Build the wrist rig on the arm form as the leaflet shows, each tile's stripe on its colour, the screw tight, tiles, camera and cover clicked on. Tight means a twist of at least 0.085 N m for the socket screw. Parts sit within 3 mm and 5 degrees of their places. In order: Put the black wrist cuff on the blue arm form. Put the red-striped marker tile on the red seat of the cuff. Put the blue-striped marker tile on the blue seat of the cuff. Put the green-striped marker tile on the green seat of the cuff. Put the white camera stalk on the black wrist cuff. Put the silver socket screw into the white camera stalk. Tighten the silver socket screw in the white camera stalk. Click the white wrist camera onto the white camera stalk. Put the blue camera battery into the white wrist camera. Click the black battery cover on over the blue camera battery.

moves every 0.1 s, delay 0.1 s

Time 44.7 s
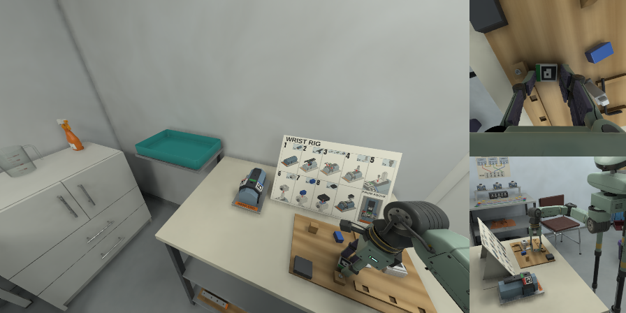C532 R586630308490599509566500575045e591585213

R499500500500500500460
R500500500500500500460
hold
hold
R500500499500500500460
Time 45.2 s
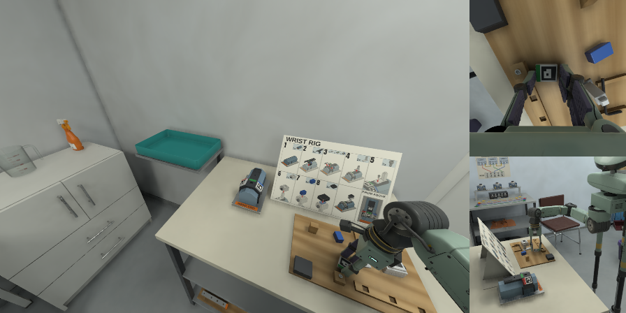C532 R586630308490599509566500575042e591585213

R500500500500500500462
hold
R500500500
hold
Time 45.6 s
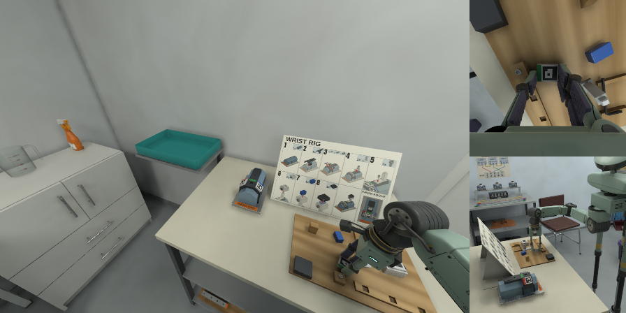C532 R586630308490599509566500575037e591585213

hold
R500495500
R499488501
R496480505499502499500
R490475511500506498500
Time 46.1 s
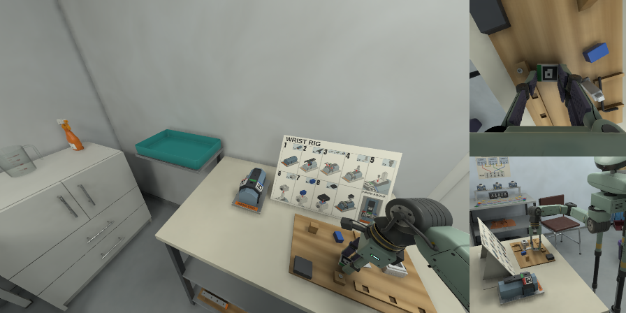C532 R586626308491599509567499575037e591584214

R483475519501515496500e505481518
R477478525502523494500e506479524
R475483528504529493500
R475486528506532494500
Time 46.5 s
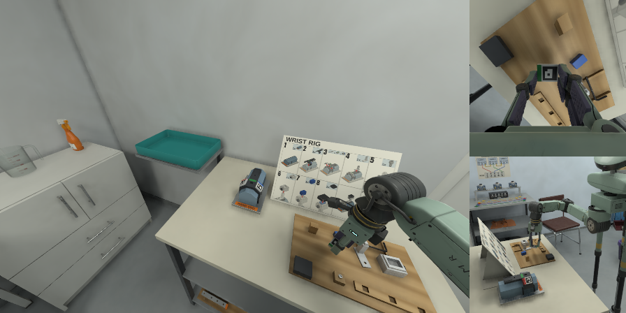C532 R578616317501599512584493555037e593575221

R476488527509533497500
R475488528510534499500
R475489528511533502500
R474490528511533504500
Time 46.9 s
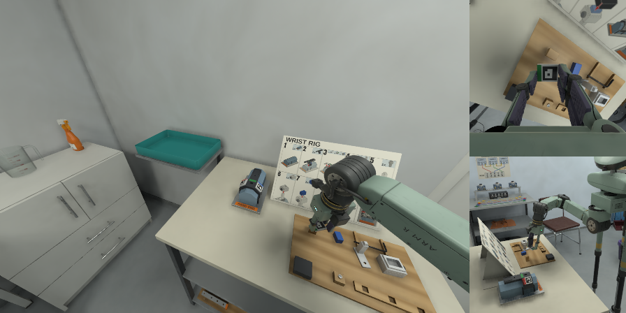C532 R567611329514597520599485506037e594565233

R473490528511533507500
R474490528510532509500
R474491529509533511500
R473492529508532512500
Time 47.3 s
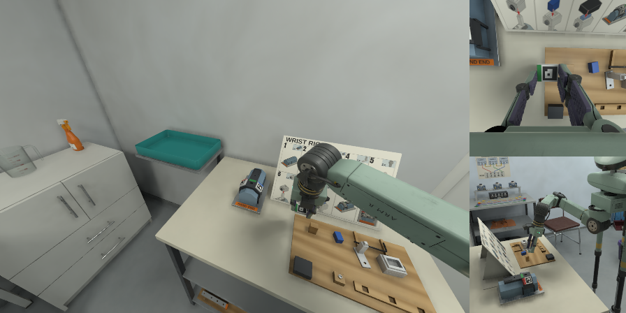C532 R555607342515595527590498457037e593558247

R473492528506532513500
R474493527503532513500
R473493528500533513500e488491542
R473494528498532511500e485491543
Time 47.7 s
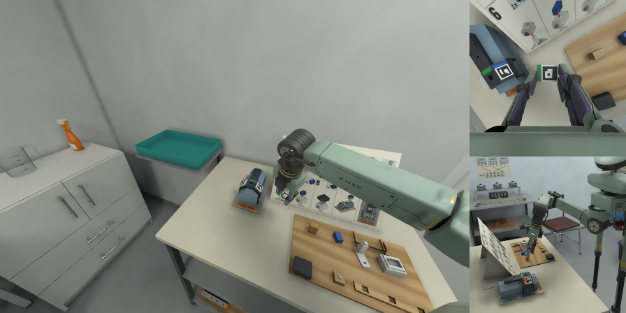C532 R544603355511596527557516420037e590554263

R473494528496533510500e480491546
R473494528495534508500e479501549
R474496527493533505500e474502551
R475498526491532502500e468495548
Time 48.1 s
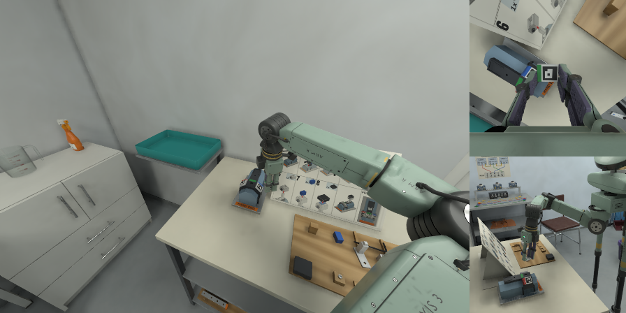C532 R532601367508599515508514401037e582551283

R473499526491530500500
R473501527492526498500
R478507523494517497500
R483512518497510498500
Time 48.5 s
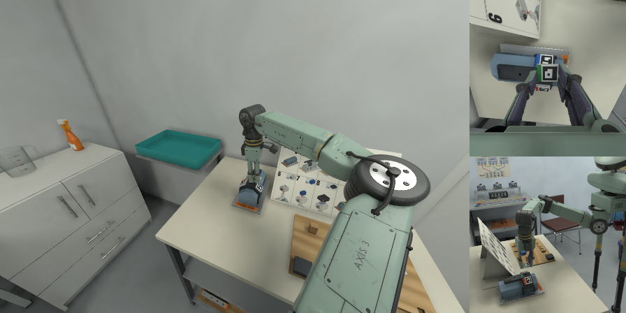C532 R521601379511599497467501406037e566549304

R491513510
R497510504501501500500
R500505500
hold
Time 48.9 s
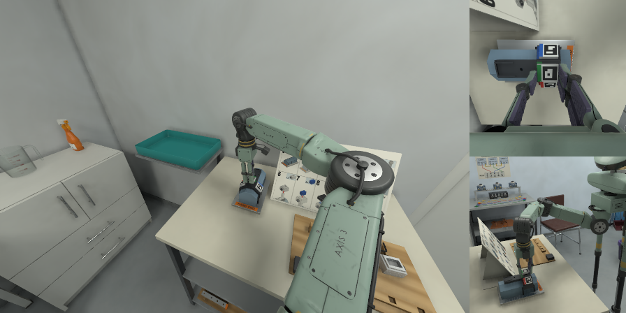C532 R517606382512599495461500408037e560551311

R500500500
hold
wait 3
R500503499
R500506498499500500500
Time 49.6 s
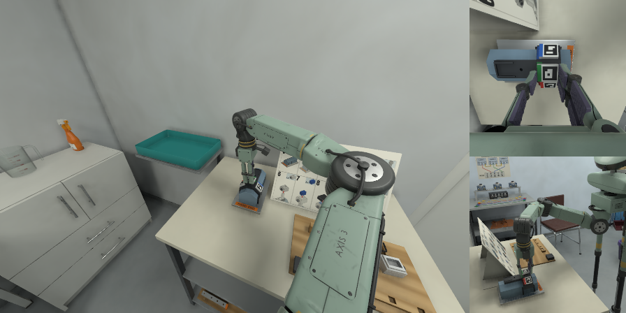C532 R517606382512599495461500408037e560551311

R500508499
R500507500
R500505500
R500503499
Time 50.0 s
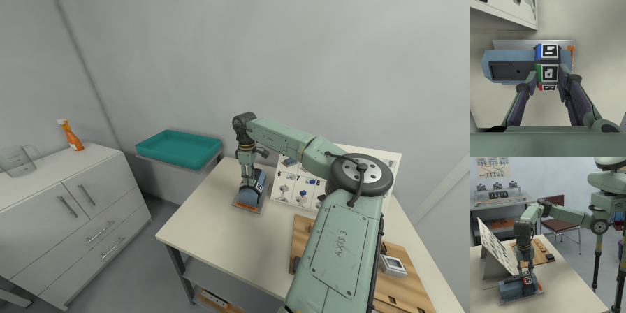C532 R517609382512599494461499408037e561553311

R500502500
hold
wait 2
R500502500
R500504500
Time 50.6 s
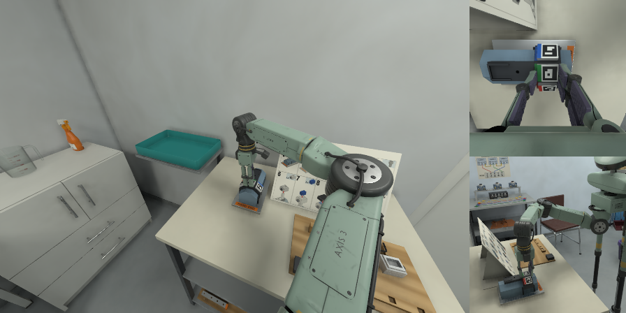C532 R517610382512599494462499408037e561553311

R500507500
R500510500
R500512500
R500513500
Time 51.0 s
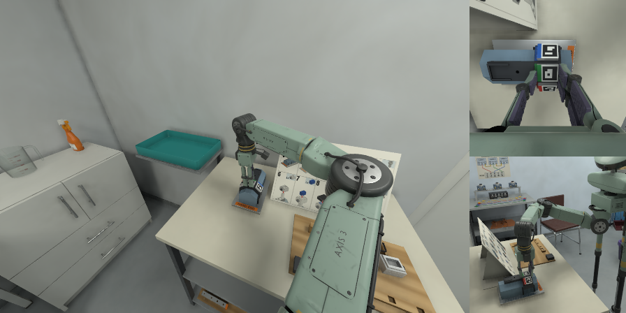C532 R517610382512599495462500408037e561553312

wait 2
R500511500
R500509500
R500505500
R500501500
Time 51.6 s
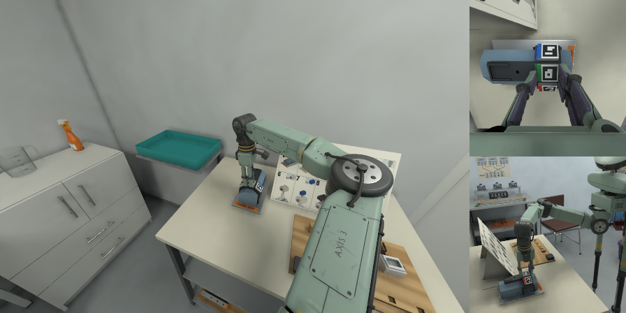C532 R517610382512599495461500408037e561553311

R500499500
R500497500
hold
hold
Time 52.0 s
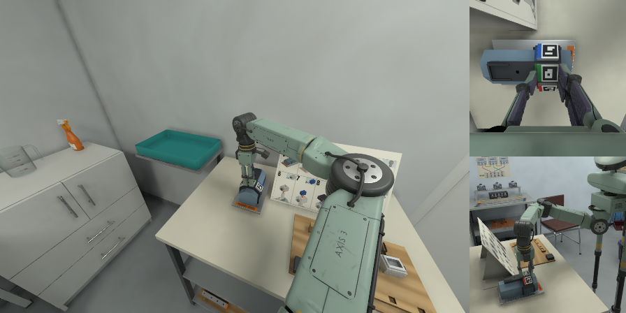C532 R517609382512599494461499408037e561553311

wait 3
R500501500
R500502500
hold
R500500500500500500510
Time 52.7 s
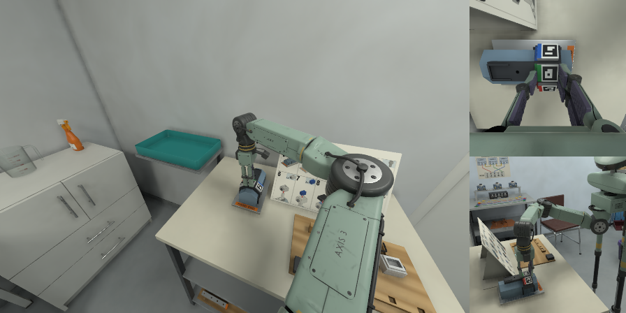C532 R517610382512599494461499408037e561553311

hold
hold
hold
hold
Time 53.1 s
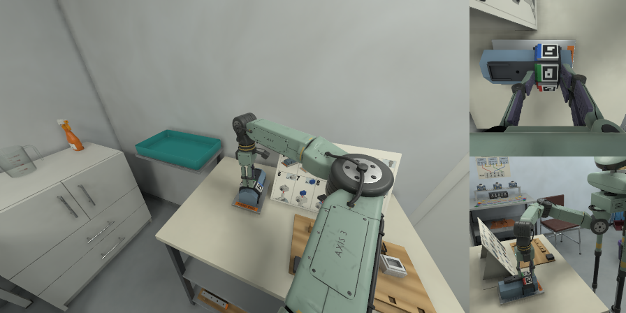C532 R517610382512599494461499408047e561553311

hold
R500495500
R501489499
R506484495501498501500
R515481489503495501500
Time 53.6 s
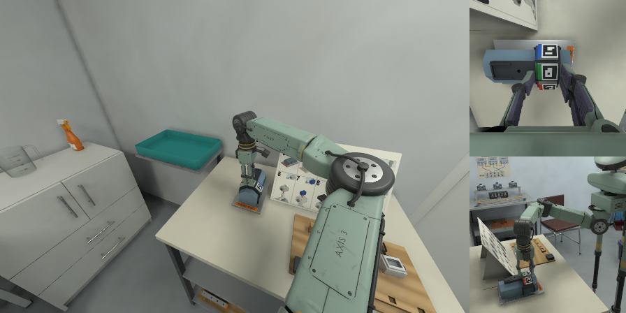C532 R517607382512599494461499408047e561552311

R527482481508489501500
R537486474512482501500e545498448
R542492471513476499500e547507440
R545496470513472496485
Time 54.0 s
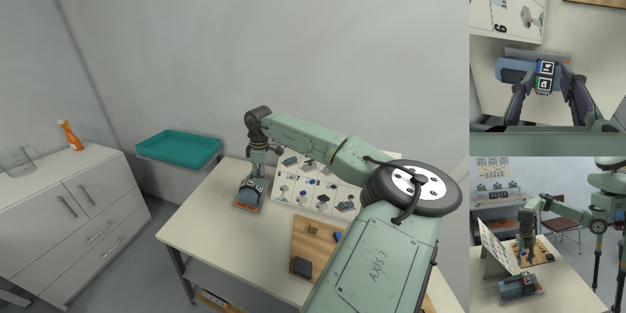C532 R528600374511599508478510403047e573549295

R546498467510470493500
R547499466505469490500
R549500465500469488500
R548501465496471487500
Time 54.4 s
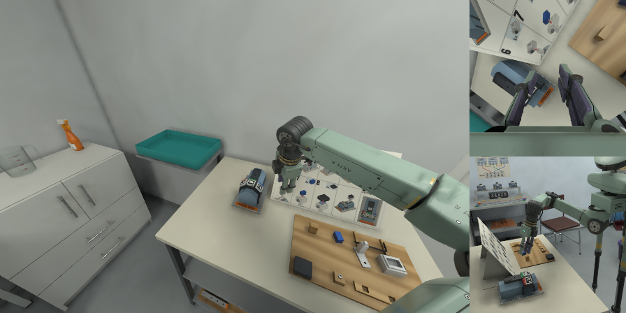C532 R549598359512595529524525406036e589554266

R549503465493471487500
R549504465491471488500
R548505465491470490500
R547505465492470493500e503521458
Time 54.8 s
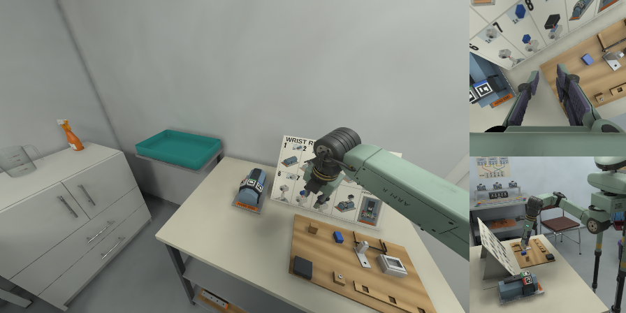C532 R570599344517595527566510426032e593559245

R547507465494469495500
R545509467497470497500
R542511470501474499500
R536513474503480500500
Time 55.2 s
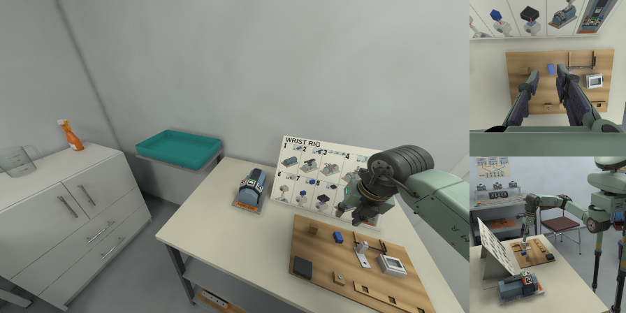C532 R591603328512595527593499463032e593570225

R527516480502487500500
R518518486501493500500
R510515493
R504510497
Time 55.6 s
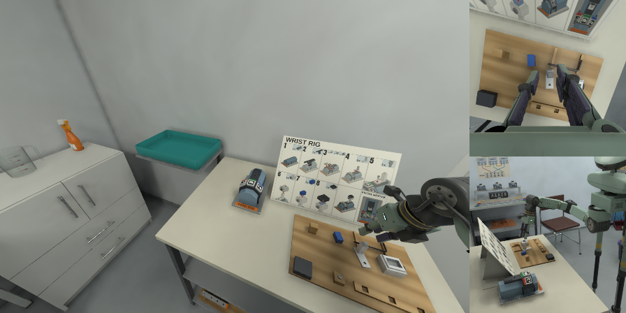C532 R602608319505594532599500484032e591581214

R501505500
hold
hold
R499500500
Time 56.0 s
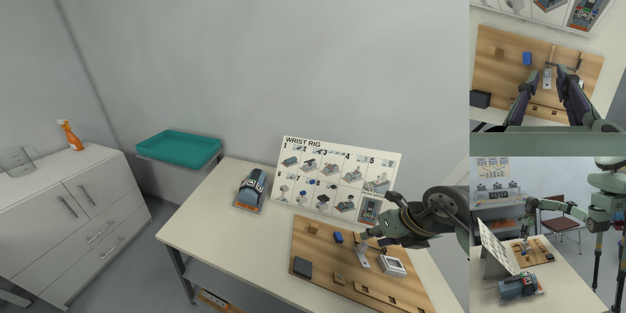C532 R604612318505594533599500484032e591582213

hold
hold
hold
R500504500
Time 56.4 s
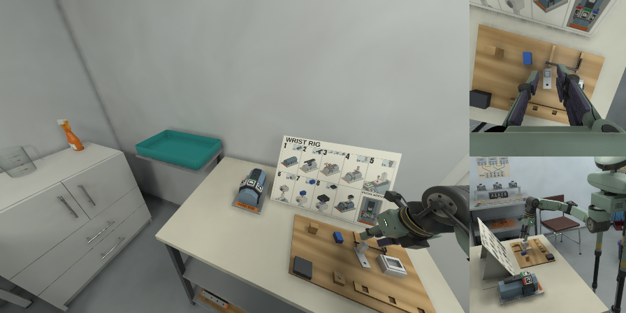C532 R604612318505594532599500484032e590582213

R500508500
R500514500501500500500
R500520499
R499523499
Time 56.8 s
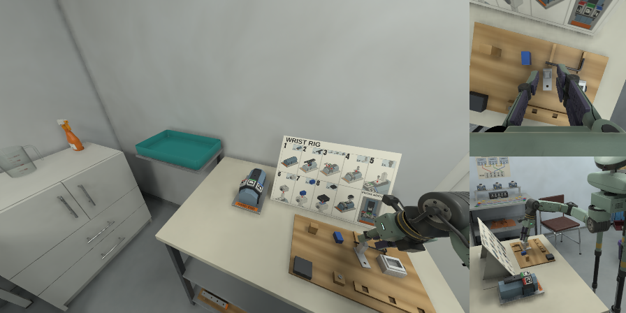C532 R604617318505594533599500484032e590584212

R499521500
R499516500
R500510500
R500505500
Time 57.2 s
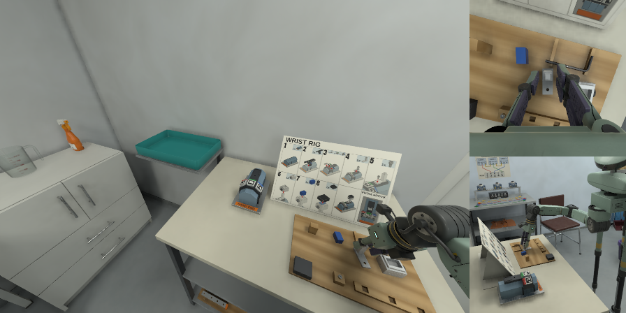C532 R604624318505594533599500484032e589589211

hold
hold
R500500500500499500468
hold
hold
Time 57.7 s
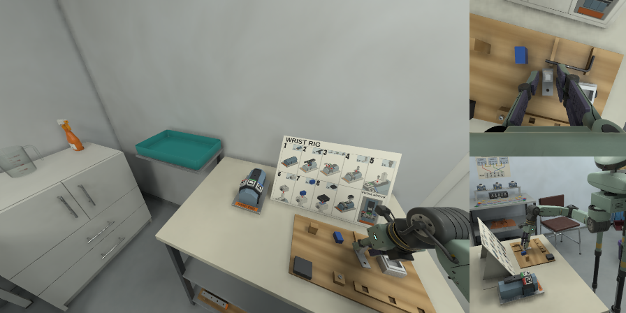C532 R604626318505594533599500485030e589590211

hold
hold
hold
hold
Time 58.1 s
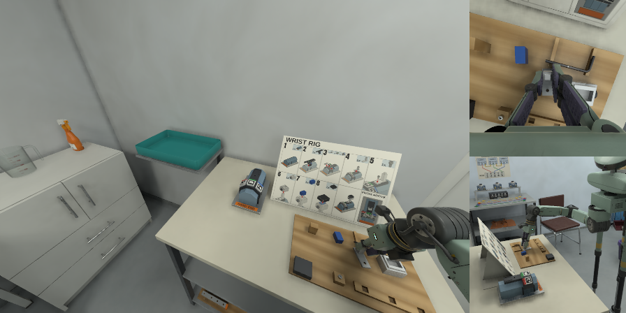C532 R604626318505594533599500485015e589590211

hold
hold
hold
R500495500
R499489500
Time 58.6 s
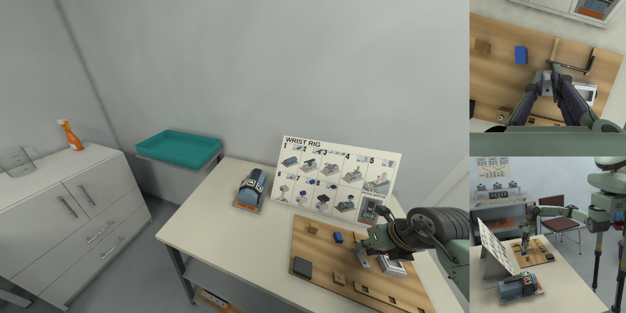C532 R604625318505594533599500485015e589590211

R495482502
R490477505500501499500
R478476511499502498500
R467477517498502497500
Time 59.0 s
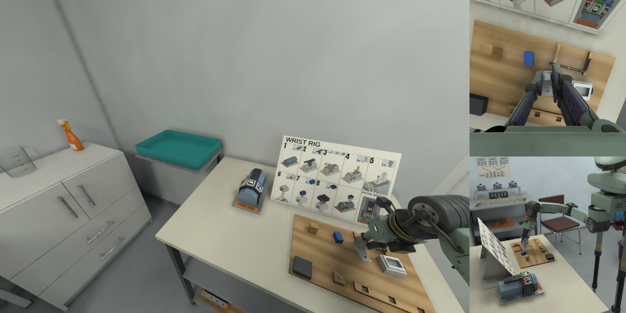C532 R600617320506594533599499484015e590586212

R461479522498503496500e509478529
R458482523498504496500
R456485523498504496500
R457487523499504498500
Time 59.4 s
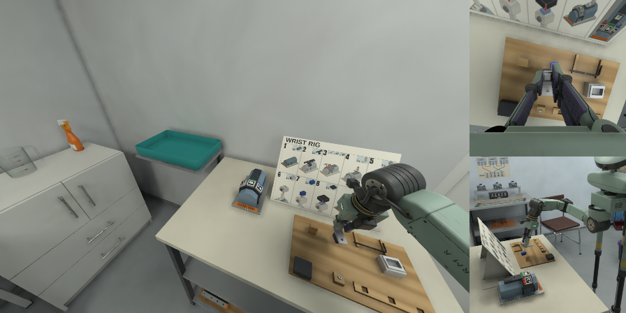C532 R583609329514595530597492479015e594576224

R457487525500504500500
R459488528501503501500
R461488530502503502500
R462488533502503503500
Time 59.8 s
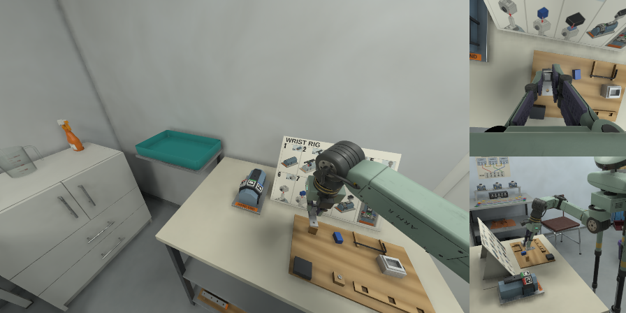C532 R564603341516594529596492474015e595565242

R464489536503503504500
R467490539504502505500
R470491541504502506500
R472492542503502506500
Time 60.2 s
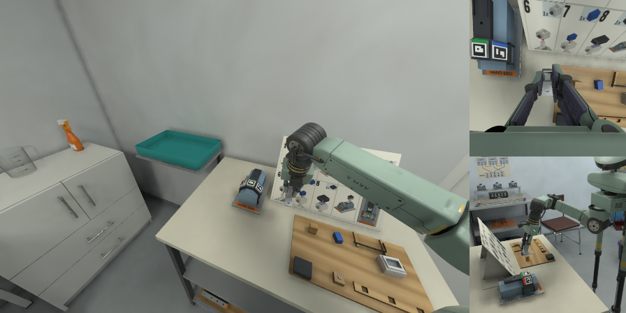C532 R549598357511594532595499469015e592560262

R475492544503502505500
R478492547504503505500
R480494547504503506500
R480496547503502506500
